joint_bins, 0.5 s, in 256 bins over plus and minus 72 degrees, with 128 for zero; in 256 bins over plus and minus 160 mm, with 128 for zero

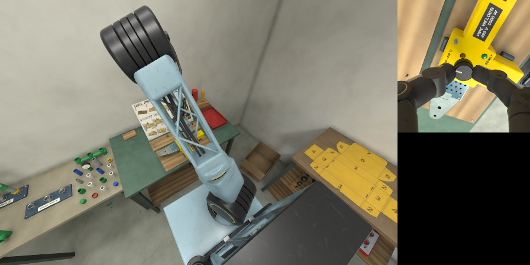R joints -24 34 -34 124 37 32 117, 585 -40 114, 0 1 -100, -91 -42 0, 18, tips 0 -22 175, 30 98 176, 0 20 177, -30 94 176. Torso joints 540. Base. Camera 6 165 876, 55 -32 -77, -51 -86 0

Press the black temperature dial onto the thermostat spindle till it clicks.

131 133 132 127 131 125 126 6 128 128 128 128 128 128 128 128 128 128 128 128 128 128 128 128
